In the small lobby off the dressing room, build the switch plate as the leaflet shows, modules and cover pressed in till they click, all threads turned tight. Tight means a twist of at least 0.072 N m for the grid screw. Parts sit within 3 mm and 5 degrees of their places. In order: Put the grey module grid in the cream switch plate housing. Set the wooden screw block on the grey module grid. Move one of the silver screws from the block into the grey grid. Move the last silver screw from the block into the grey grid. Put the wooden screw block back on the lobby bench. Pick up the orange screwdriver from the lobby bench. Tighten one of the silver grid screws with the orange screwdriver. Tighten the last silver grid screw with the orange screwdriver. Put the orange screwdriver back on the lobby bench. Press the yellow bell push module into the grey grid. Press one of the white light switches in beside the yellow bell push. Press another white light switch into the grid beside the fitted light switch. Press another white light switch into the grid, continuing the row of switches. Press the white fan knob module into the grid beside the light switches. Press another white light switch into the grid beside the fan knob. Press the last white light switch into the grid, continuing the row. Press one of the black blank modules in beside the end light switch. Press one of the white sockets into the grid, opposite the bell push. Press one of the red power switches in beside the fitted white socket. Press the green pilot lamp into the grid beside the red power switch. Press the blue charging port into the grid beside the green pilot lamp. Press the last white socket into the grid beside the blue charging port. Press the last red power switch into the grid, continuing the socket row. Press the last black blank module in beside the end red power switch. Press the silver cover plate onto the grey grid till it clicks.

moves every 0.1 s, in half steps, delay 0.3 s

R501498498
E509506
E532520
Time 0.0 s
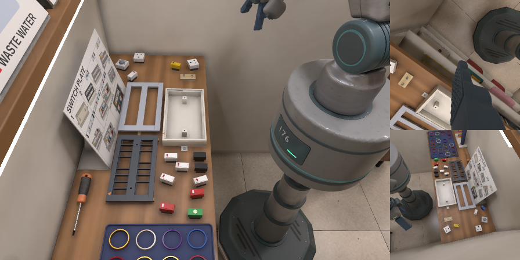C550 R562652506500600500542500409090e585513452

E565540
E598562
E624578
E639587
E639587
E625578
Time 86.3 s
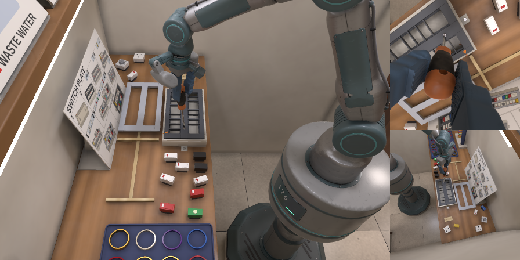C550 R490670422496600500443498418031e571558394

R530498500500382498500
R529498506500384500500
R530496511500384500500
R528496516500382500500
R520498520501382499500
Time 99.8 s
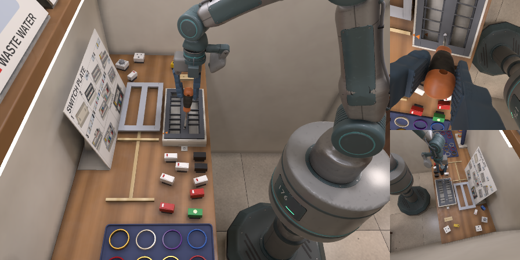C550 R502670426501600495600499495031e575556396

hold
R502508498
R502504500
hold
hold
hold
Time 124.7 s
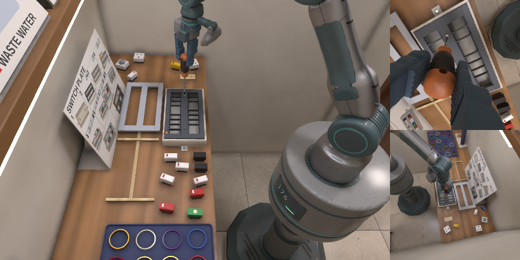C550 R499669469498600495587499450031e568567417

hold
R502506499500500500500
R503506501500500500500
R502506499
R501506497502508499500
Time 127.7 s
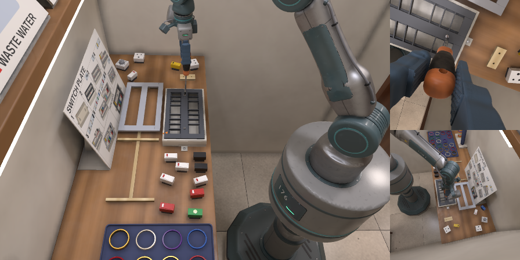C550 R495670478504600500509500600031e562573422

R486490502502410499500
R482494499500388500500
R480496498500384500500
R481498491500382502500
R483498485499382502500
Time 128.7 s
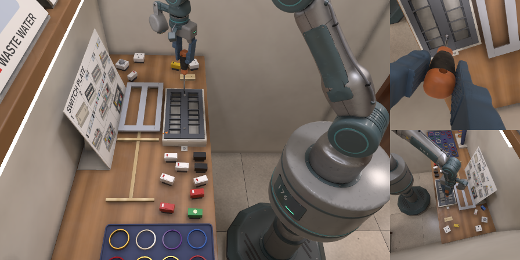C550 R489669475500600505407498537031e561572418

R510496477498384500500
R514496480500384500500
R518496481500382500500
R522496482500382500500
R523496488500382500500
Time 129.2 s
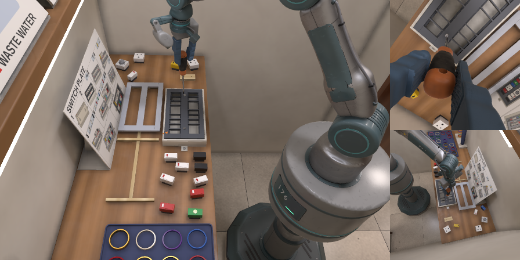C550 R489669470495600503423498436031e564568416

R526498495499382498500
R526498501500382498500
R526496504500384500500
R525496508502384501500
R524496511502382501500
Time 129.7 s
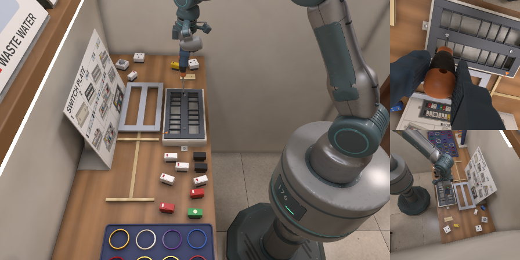C550 R494669467495600498520499402031e567567416

R519498515500390500500
R511504512500430500500
R504512505502474499500
R503508497502496499500
hold
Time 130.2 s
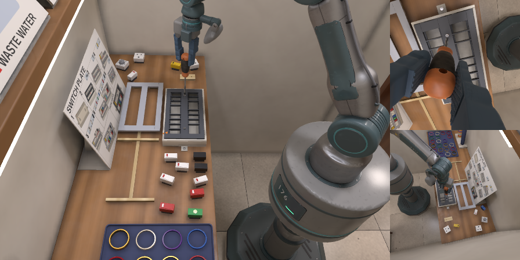C550 R499669470499600495594499465031e567568418

R504506499500500500500
hold
hold
R496506493500548500500
R488506487500596500500
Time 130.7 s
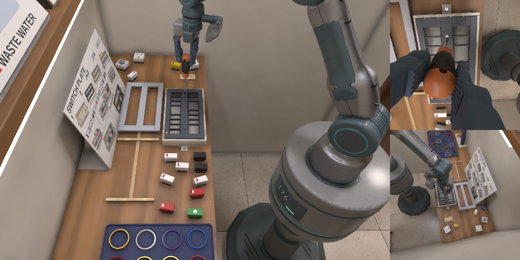C550 R499670470499600495595500470031e567567418

R483506486500618500500
R482506489501620502500
R483506493501620501500
R481506496501618503500
R480504502501618502500
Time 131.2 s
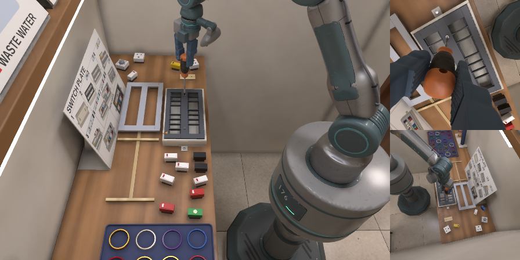C550 R496670468497600496558499418031e567567416

R481504506500620502500
R483504510500620502500
R486504514501620504500
R491504515502620503500
R493504518503620503500
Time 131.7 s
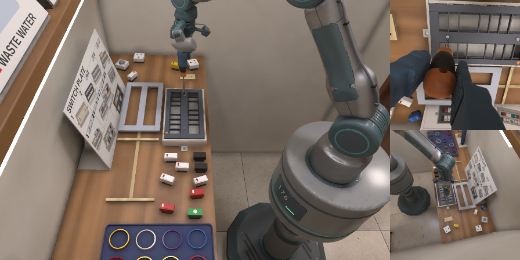C550 R491670468496600501456499410031e564569416

R499504521502618501500
R502504522501618503500
R509504522502620502500
R511504517504620502500
R515504515504620501500
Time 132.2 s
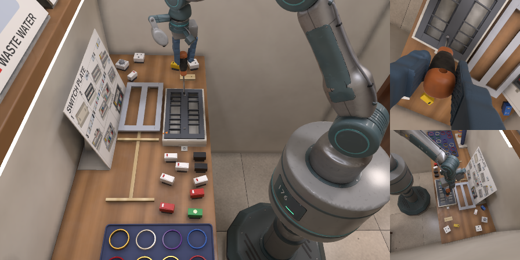C550 R488670473499600504400500495031e561572419

R518504513503620501500
R522504510501620502500
R524504505502620501500
R524504500504620500500
R524502495504612501500
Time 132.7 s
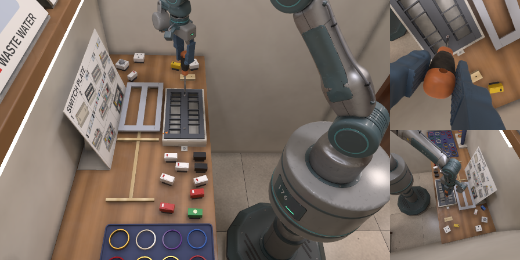C550 R491670477504600502448500585031e560574421

R516496496502572500500
R506490499502522500500
R494488502502458499500
R487490500500410500500
R484496499498388500500
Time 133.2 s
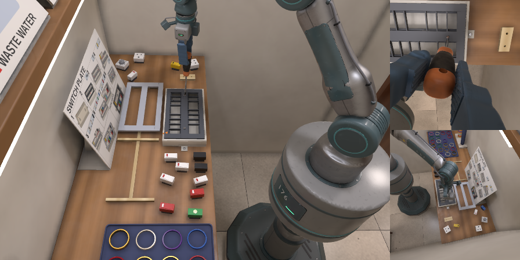C550 R496670477504600500529499596031e562573421

R482498496500384500500
R483496492500382502500
R485496486499382502500
R488496483499384502500
R492496481500384500500
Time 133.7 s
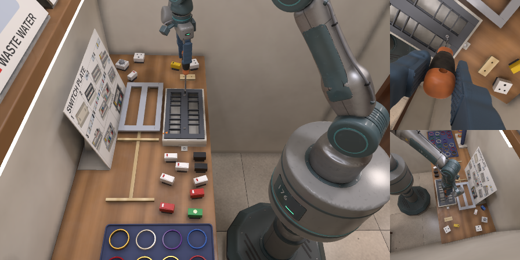C550 R491669477504600504447499585031e561573420

R496496479500382500500
R500496477500382500500
R505498478498384500500
R510496477498384500500
R514496480500382500500
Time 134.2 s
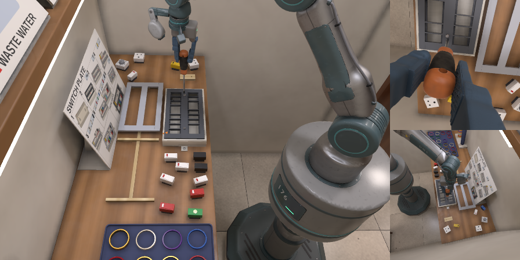C550 R488669473498600505400499494031e562570417

R518496483500382500500
R520498486500382500500
R523496491500382500500
R524496496500382500500
R526496501500384498500
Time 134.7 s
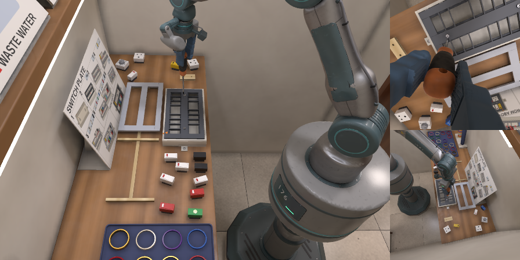C550 R491669468495600501457499410031e566567415

R524498504500384498500
R521498507500382500500
R519496511500382500500
R518498513501390501500
R513506511501430502500
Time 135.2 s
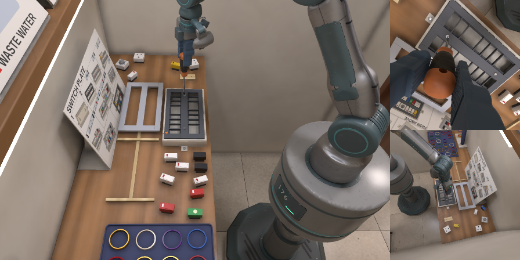C550 R496669468497600496558499419031e567567417

R506510504
R502508499502496499500
hold
hold
hold
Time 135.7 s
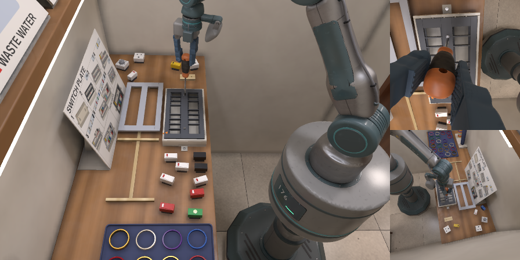C550 R499670470499600495595499469031e567568418

R498506494500548500500
R492504488500596500500
R487504486503618501500
R485504489503620500500
R483504493501620501500
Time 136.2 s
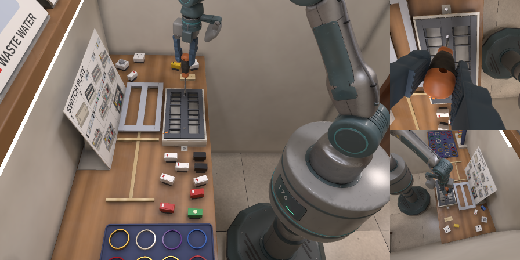C550 R498670470499600495586499450031e567568418

R481504496501620503500
R483504501501618502500
R484504505502618502500
R485504510500620502500
R486504514501620502500
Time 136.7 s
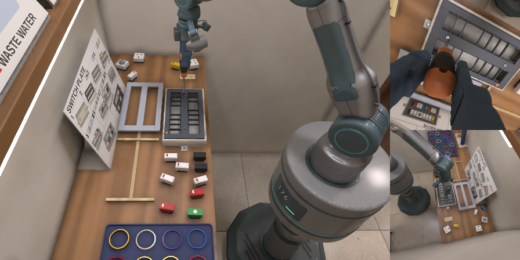C550 R493670467496600499497499400031e566568416

R491504515502620503500
R493504515504620501500
R498504518503620502500
R501504520502620501500
R507504521502620502500
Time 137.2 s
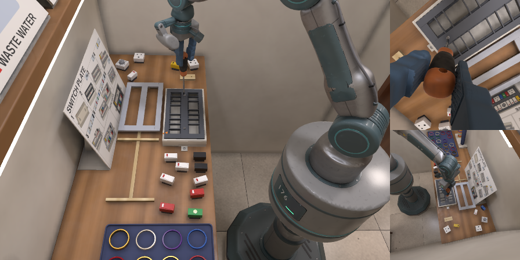C550 R489670470497600503411499455031e562570417

R511504517504618502500
R515504515504618501500
R516504514503620501500
R520504512503620500500
R522504507503620500500
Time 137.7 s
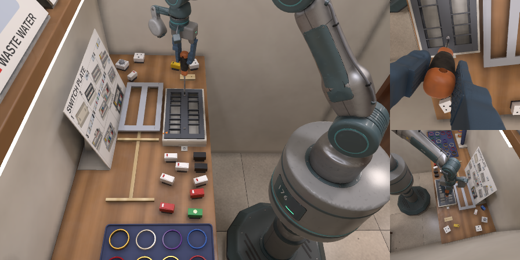C550 R490670475502600504417499556031e561573420

R524504500503620499500
R523502497502612498500
R516496496502572500500
R506490499502522500500
R496488499502458499500
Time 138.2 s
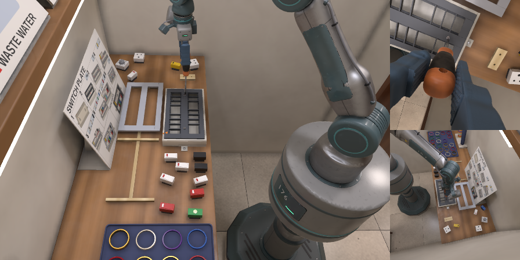C550 R495670477504600500509500600031e562573422

R487490500500410500500
R484496499500388500500
R484496496500384500500
R486496490500382500500
R486496487499382502500
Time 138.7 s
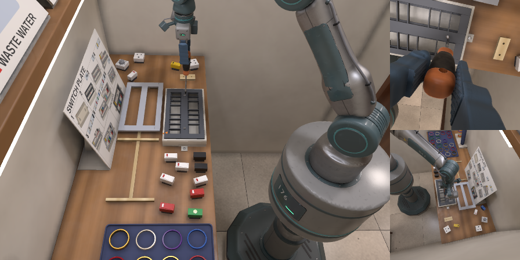C550 R493669477504600502487499599031e561573421

R490496484499384502500
R493496482498384501500
R498496479500382500500
R501496479500382500500
R505498480500384500500
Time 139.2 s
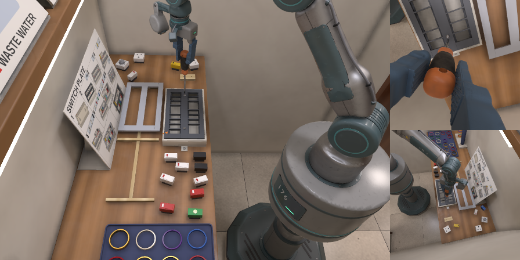C550 R489669475500600505407499537031e562571418

R509496481498384500500
R516496482498382499500
R518496483500382500500
R520498486500382500500
R521496492500382500500
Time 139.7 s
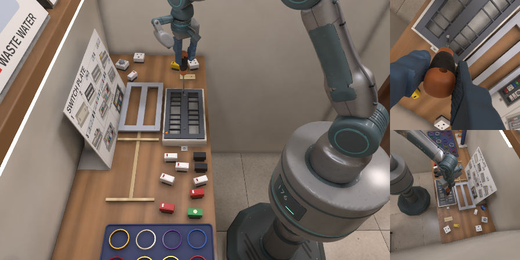C550 R490669470496600503423498436031e564568416

R523498498500384500500
R524496501500384500500
R522496504500382500500
R519496508501382498500
R518498513501382498500
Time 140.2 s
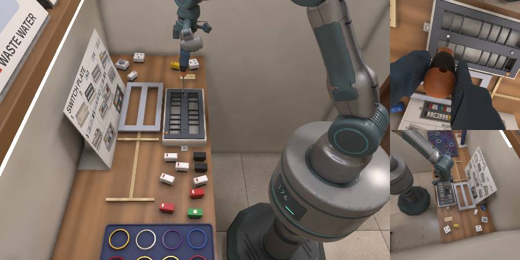C550 R495669468495600498519499402031e567567416

R515500513501390501500
R511504509501430502500
R505508502
R504508499502496499500
hold
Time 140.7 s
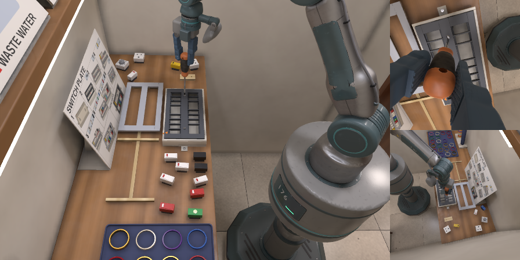C550 R498669471499600495594499465031e567568418

R502504499500500500500
hold
R501504497500508500500
R498504492500548500500
R494504489501592502500
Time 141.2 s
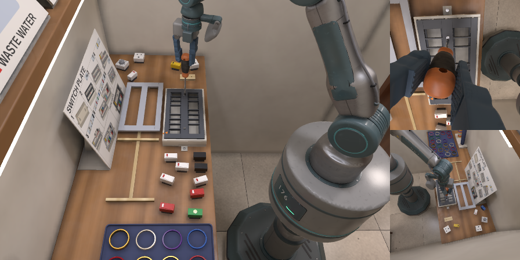C550 R498670471499600495595499470031e567568419

R490504487501614502500
R487504489501620502500
R485504492501620501500
R484504496502620501500
R484504499501618502500
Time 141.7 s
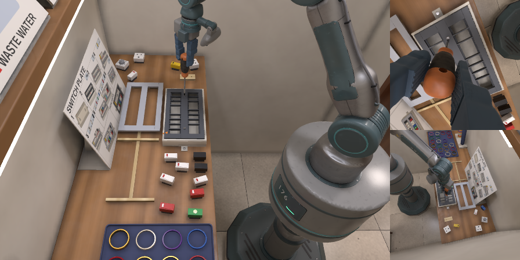C550 R497670469497600496558499419031e567567417

R484504503502618502500
R485504506502620502500
R487504511501620502500
R490504514502620503500
R491500514503618503500
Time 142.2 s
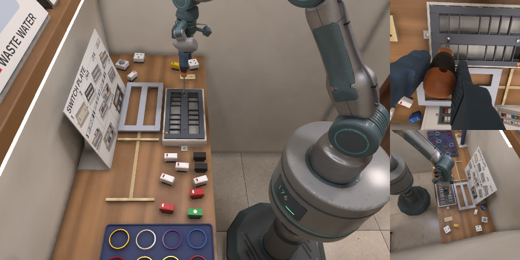C550 R492670468496600501456499410031e564568416

R495500516503618502500
R499500519503618503500
R505500519504620503500
R507498518504618502500
R511498516502618501500
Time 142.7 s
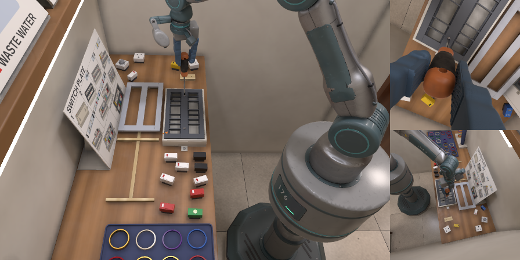C550 R489670472500600504400500496031e561572418

R515498515503618501500
R518498511504618502500
R520498507504616501500
R521498503504616500500
R520498500502610498500
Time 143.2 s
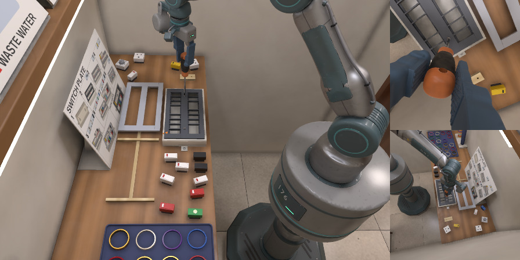C550 R491671476504600502449500586031e560574421

R514490500502570500500
R506484501502518500500
R496484499504456499500
R489492497502410499500
R483496497500386500500
